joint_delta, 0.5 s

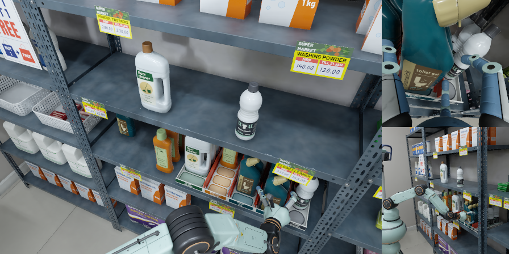R joints 46 60 76 -55 -49 125, 649 -466 117, 96 -12 -25, -12 -99 0, 109, tips 0 -103 136, 37 22 146, -37 22 147. Torso joints 313. Base. Camera -39 -378 1071, 66 30 -69, 41 -91 0

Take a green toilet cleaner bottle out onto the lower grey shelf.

R504518465458501534499t500501500i500500500m500500500
